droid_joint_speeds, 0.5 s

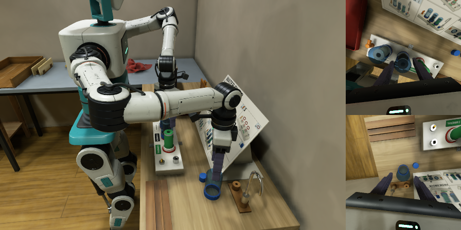R joints 93 72 -98 94 -89 85 -144, 448 -435 131, -1 0 -100, 24 97 0, 76. L joints 108 -14 -111 92 -72 65 130, 311 -127 120, 0 0 -100, 52 -85 0, 66. Torso joints 392. Base. Camera 260 -941 648, 8 85 -52, 100 -9 0

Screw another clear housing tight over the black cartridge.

[0.00, 0.00, 0.00, 0.00, 0.00, 0.00, 0.00, 0.40, 0.00, 0.00, 0.00, 0.00, -0.01, 0.00, -0.06, 0.64, 0.000, 0.000, 0.000, 0.000]
